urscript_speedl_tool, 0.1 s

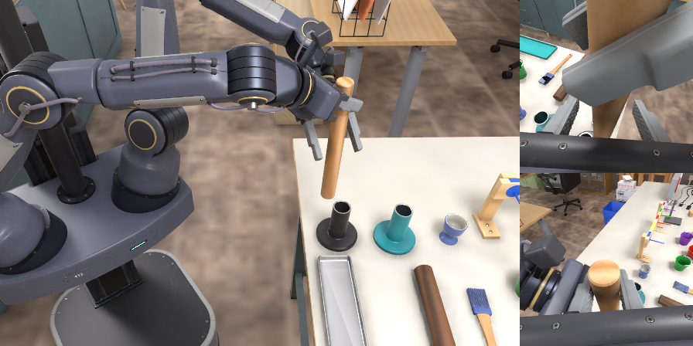R 153 437 624, 74 50 46, 53 0 -85, 29. L 146 537 607, 25 58 -78, -95 0 -30, 70. Camera 825, 0 70 71, 100 0 0

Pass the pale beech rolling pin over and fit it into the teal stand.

speedl(in_tool([0.000, 0.000, 0.000, 0.00, 0.00, 0.00]), a=5) # right
rq_move(255) # right
speedl(in_tool([0.000, 0.000, 0.000, 0.00, 0.00, 0.00]), a=5) # left
rq_move(185) # left
